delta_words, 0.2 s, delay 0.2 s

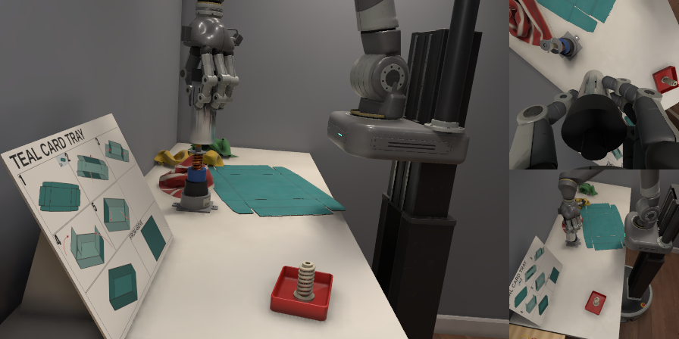R -107 97 1029, 0 100 0, 69 0 -72, 51, tips 0 -38 175, 30 22 178, 0 36 178, -30 20 178. Camera 405, 2 24 97, 100 -8 0

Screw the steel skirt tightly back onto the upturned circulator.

R left 15 up 43 away 88 tipaway 1 ccw 7 close 15t500523493i500486495m500486497r500488496
